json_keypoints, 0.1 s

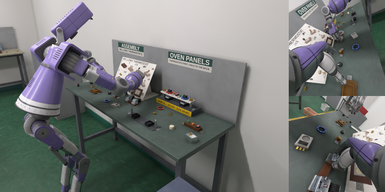R 534 -76 840, 0 0 -100, -10 100 0, 26, tips 15 27 124, 24 67 125, 6 68 125, -10 40 63. L 430 205 952, 0 0 -100, -50 86 0, 96, tips 15 12 123, 21 -106 124, 4 -106 125, -13 -107 122. Base. Camera -411 -1382 1493, 60 71 -37, 76 -65 0
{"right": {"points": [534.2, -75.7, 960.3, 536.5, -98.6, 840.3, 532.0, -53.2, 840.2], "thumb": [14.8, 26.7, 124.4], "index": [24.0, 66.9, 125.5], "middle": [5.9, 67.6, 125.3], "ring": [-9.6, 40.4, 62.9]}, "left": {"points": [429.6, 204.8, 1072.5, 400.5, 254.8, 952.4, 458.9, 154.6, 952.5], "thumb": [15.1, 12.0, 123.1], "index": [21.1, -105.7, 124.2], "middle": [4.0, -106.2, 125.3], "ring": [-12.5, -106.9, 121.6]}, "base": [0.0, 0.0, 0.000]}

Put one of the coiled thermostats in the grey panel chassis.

{"right": {"points": [534.0, -76.1, 971.5, 535.6, -91.8, 851.5, 532.5, -61.0, 851.5], "thumb": [16.9, 43.9, 119.8], "index": [22.9, 56.9, 123.4], "middle": [5.5, 60.3, 122.6], "ring": [-9.6, 40.4, 60.9]}, "left": {"points": [429.5, 204.8, 1072.5, 400.5, 254.8, 952.5, 458.9, 154.6, 952.6]}, "base": [-0.2, -0.2, 0.000]}
